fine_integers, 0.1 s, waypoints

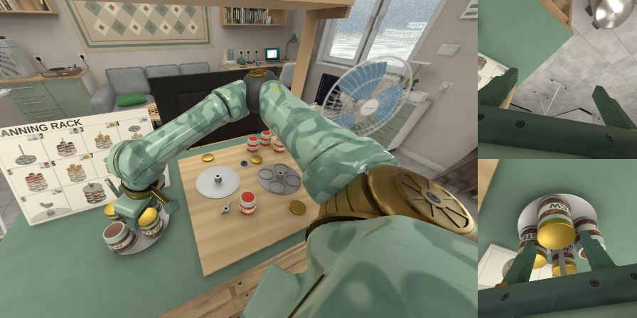R 513 -104 100, 31 15 -94, -43 90 0, 65. L 443 315 309, 43 -1 -90, -1 100 -1, 110. Base. Head -52 39. Camera 160 -67 489, 48 -61 -63, -78 -62 0
51343,-10350,10049,-6105,27288,1083,6451,44322,31540,30895,-119,26999,-104,11000,0,0,0,-9017,6814

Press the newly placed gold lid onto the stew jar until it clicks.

51304,-10339,10588,-6193,27301,1094,6451,44319,31538,30943,-92,26940,23,11000,23,-17,8,-8943,6825
